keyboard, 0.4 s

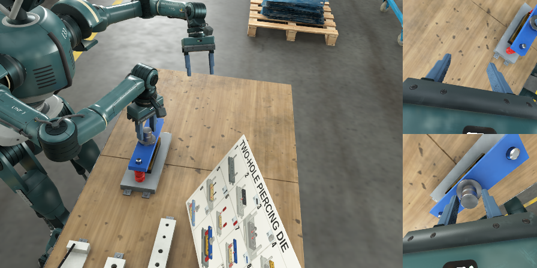R -131 788 905, -2 100 1, -62 0 -78, 45. L 36 713 1155, 13 84 -53, -97 0 -24, 72. Base. Camera 925, 4 66 75, 100 -6 0

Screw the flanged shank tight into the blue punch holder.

R> r31 s6 k1 q2 l1 z5
